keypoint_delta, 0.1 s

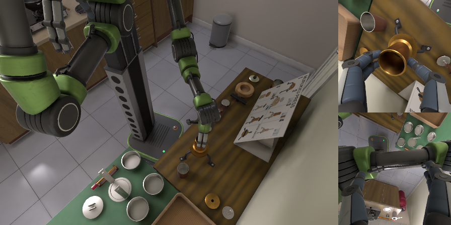R -243 274 448, 0 100 0, -24 0 -97, 126, tips 0 -75 146, 12 74 147, -12 74 147. L 132 859 404, -6 95 -31, 18 31 93, 52, tips 0 35 145, 12 -35 146, -12 -34 147. Base. Camera 1901, -3 83 56, 100 3 0

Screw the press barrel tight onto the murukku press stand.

R500500500 L521499488486496493431505555t500477494i500518496m500518496 B500500500
